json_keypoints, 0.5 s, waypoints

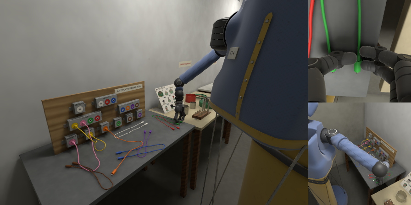R 104 -766 4, -4 4 -100, -74 -67 0, 5, tips 0 -17 158, 15 9 159, -15 13 160. Base. Camera 501 461 610, -13 -94 -31, -99 13 0
{"arm": {"points": [108.8, -771.2, 123.8, 112.8, -757.8, 4.0, 94.5, -774.4, 4.1], "thumb": [0.0, -16.5, 157.9], "index": [15.2, 8.7, 159.3], "middle": [-15.2, 12.5, 160.3]}, "base": [0.0, 0.0, 0.000]}

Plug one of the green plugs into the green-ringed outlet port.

{"arm": {"points": [147.0, -757.7, 187.0, 152.5, -745.5, 67.3, 134.9, -755.0, 67.2], "thumb": [0.0, -11.8, 156.2], "index": [15.2, 6.2, 158.4], "middle": [-15.2, 6.7, 158.4]}}
